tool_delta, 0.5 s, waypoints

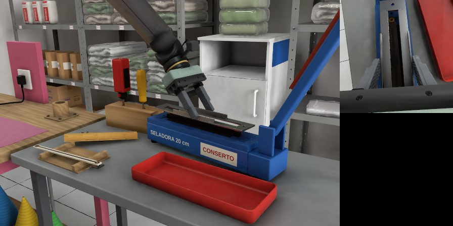R 75 250 836, 44 78 -44, -71 0 -70, 54. Base. Camera 1169, -1 29 96, 100 3 0

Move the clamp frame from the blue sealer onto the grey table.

R493560474478500527490 B500500500
